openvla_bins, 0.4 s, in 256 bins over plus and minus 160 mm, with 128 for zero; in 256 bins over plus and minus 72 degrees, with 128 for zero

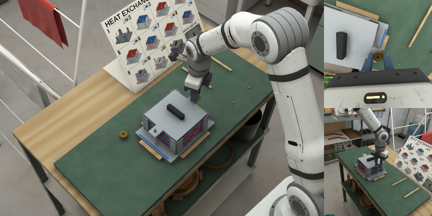R 113 -46 1368, 1 59 81, 39 -74 54, 27. Base. Camera 2047, -1 -60 -80

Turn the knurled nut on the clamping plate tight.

128 128 128 128 179 197 32 128 128 128
